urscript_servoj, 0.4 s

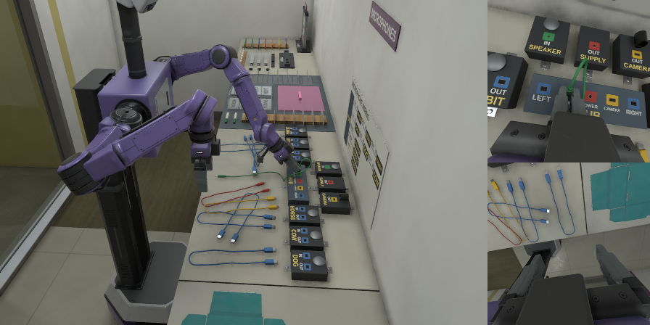R joints 78 98 129 120 -15 -147 85, 345 -429 331, 0 0 -100, 0 -100 0, 94. L joints 114 -10 25 81 -99 -33 121, 643 29 69, 65 0 -76, -1 -100 0, 10. Torso joints 766. Base. Camera 508 -1311 951, -5 84 -54, 100 6 0
servoj([1.3588, 1.7082, 2.2561, 2.0941, -0.2551, -2.5697, 1.4895]) # right
rq_move(0) # right
servoj([1.9957, -0.1821, 0.4425, 1.4220, -1.7343, -0.5781, 2.1049]) # left
rq_move(228) # left
set_torso([0.766])
set_base([0.000, 0.000, 0.0000])

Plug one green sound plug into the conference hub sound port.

servoj([1.3538, 1.6951, 2.2576, 2.0837, -0.2553, -2.5778, 1.4970]) # right
servoj([1.9291, -0.2009, 0.4198, 1.3691, -1.7482, -0.5671, 2.1108]) # left
rq_move(255) # left
set_base([0.000, 0.000, 0.0003])
